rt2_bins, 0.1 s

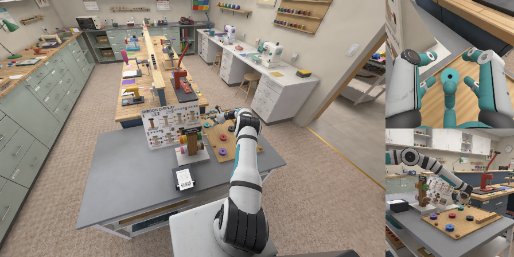R 796 -208 82, 53 64 -56, 16 -72 -68, 61, tips 0 -53 147, 50 -17 147, 24 33 146, 13 -17 94, -39 -12 147. Base. Camera 21 162 844, 67 -20 -71, -28 -96 0

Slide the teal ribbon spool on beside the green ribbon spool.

0 128 128 128 128 128 128 157 128 128 128 128 128 128 128 128 128 128 128 128 128 128 128 128 128 128
